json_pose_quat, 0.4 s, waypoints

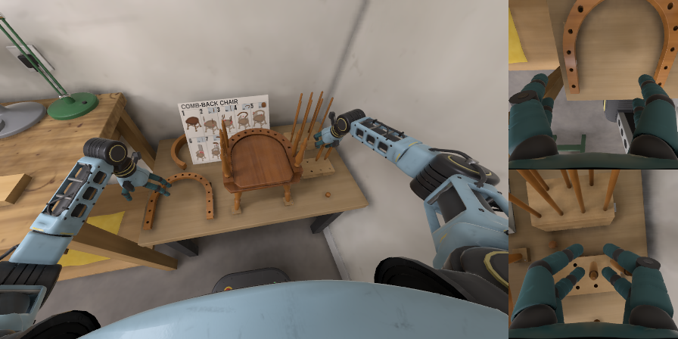R 638 -404 146, 44 -3 -90, -6 -100 0, 24, tips 19 -20 131, 19 20 131, -19 20 131, -19 -20 131. L 474 332 160, 0 0 -100, 0 -100 0, 112, tips 19 66 131, 19 -66 131, -19 -66 131, -19 66 131. Base. Head -8 54. Camera 126 -10 716, 58 -8 -81, -14 -99 0
{"right": {"position": [0.638, -0.404, 0.146], "rotation": [0.008, 0.974, -0.030, 0.224], "gripper": 0.024, "thumb": [0.019, -0.020, 0.131], "index": [0.019, 0.020, 0.131], "middle": [-0.019, 0.020, 0.131], "ring": [-0.019, -0.020, 0.131]}, "left": {"position": [0.474, 0.332, 0.160], "rotation": [0.000, 1.000, 0.000, -0.001], "gripper": 0.112, "thumb": [0.019, 0.066, 0.131], "index": [0.019, -0.066, 0.131], "middle": [-0.019, -0.066, 0.131], "ring": [-0.019, 0.066, 0.131]}, "base": [0.000, 0.000, 0.000], "head": [-0.139, 0.948]}

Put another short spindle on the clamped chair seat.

{"right": {"position": [0.638, -0.404, 0.145], "rotation": [0.007, 0.974, -0.030, 0.223], "gripper": 0.013, "thumb": [0.019, -0.013, 0.131], "index": [0.019, 0.014, 0.131], "middle": [-0.019, 0.015, 0.131], "ring": [-0.019, -0.013, 0.131]}, "left": {"position": [0.474, 0.333, 0.160]}}
